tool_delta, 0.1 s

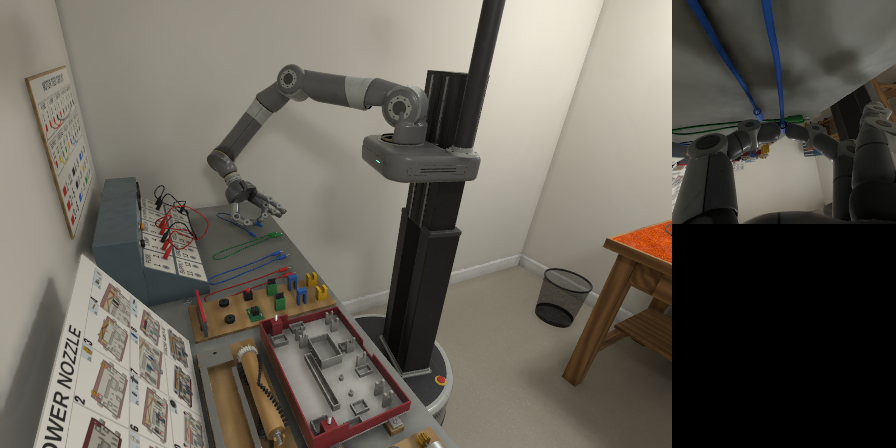R -256 573 1190, 55 72 -42, 73 -15 67, 5, tips 0 -17 158, 30 109 169, 0 11 160, -30 101 173. Base. Camera 609, 3 43 90, 100 -6 0

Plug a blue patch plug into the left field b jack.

R500500500500500500495t500507497i500503498m500490494r500501500 B500500500
